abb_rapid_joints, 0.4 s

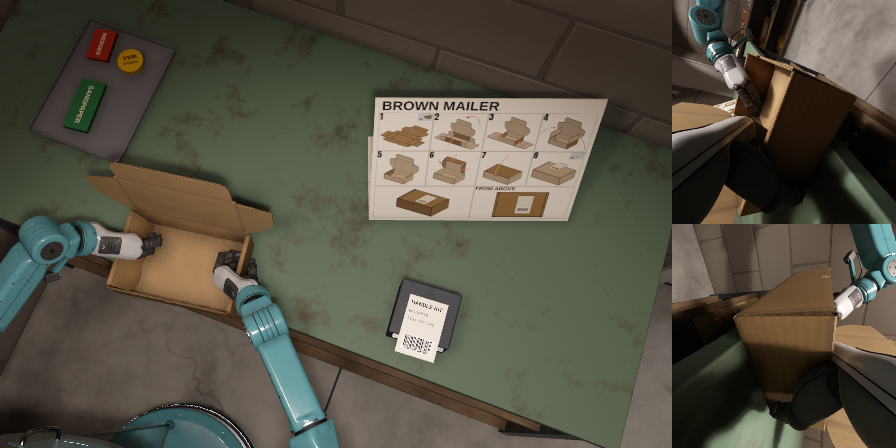R joints 41 27 -56 89 48 -34 -62, 556 -55 839, 69 4 -73, -3 100 3, 8, tips 12 34 123, 21 54 123, 4 59 124. L joints 24 19 -16 98 45 -71 -73, 524 168 844, 46 10 -88, -14 99 4, 34, tips 15 -24 124, 21 -72 125, 4 -73 125. Torso joints 329. Base. Camera 324 -338 2173, 27 10 -96, 36 -93 0
T_ROB_R: MoveAbsJ [41.1,27.1,-55.6,89.0,48.3,-34.3,-62.4], vmax, fine, tool0;
T_ROB_R: g_MoveTo 7.8;
T_ROB_R: Set_thumb [11.8,34.0,123.4];
T_ROB_R: Set_index [21.1,54.1,123.3];
T_ROB_R: Set_middle [4.4,59.5,123.8];
T_ROB_L: MoveAbsJ [24.0,18.8,-16.5,97.6,44.6,-71.0,-73.2], vmax, fine, tool0;
T_ROB_L: g_MoveTo 33.6;
T_ROB_L: Set_thumb [15.3,-23.9,123.6];
T_ROB_L: Set_index [20.7,-71.8,124.9];
T_ROB_L: Set_middle [4.2,-73.2,125.0];
Set_torso [328.8];
Set_base [0.0,0.0,0.0];

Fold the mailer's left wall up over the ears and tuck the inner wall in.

T_ROB_R: MoveAbsJ [39.9,27.4,-56.3,87.8,48.8,-31.0,-64.7], vmax, fine, tool0;
T_ROB_R: g_MoveTo 0.0;
T_ROB_R: Set_thumb [15.5,42.6,120.7];
T_ROB_R: Set_index [21.0,52.5,122.8];
T_ROB_R: Set_middle [4.4,59.4,123.8];
T_ROB_L: MoveAbsJ [22.3,19.7,-13.1,96.4,51.6,-68.2,-77.0], vmax, fine, tool0;
T_ROB_L: g_MoveTo 11.5;
T_ROB_L: Set_thumb [16.1,-32.5,122.1];
T_ROB_L: Set_index [20.8,-63.6,123.8];
T_ROB_L: Set_middle [4.2,-68.7,124.0];
